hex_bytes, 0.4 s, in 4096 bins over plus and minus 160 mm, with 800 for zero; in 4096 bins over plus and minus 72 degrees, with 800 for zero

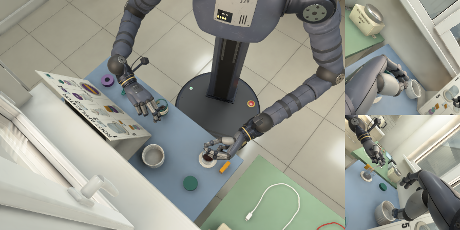R -130 972 443, 21 82 -53, 60 -54 -59, 60, tips 15 9 125, 23 85 126, 7 84 125, -10 40 66, -21 39 60. L 77 1018 331, -99 11 12, 10 -17 98, 0, tips 15 -41 124, 23 -52 125, 7 -52 125, -10 -43 56, -22 -42 51. Base. Camera 1144, -5 91 41, 100 5 0

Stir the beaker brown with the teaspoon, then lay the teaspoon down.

8008008008008008005E58008008008008008008008008008008008008008008008267157C4800800800FFA800800800800800800800800800800800800800800800800800800
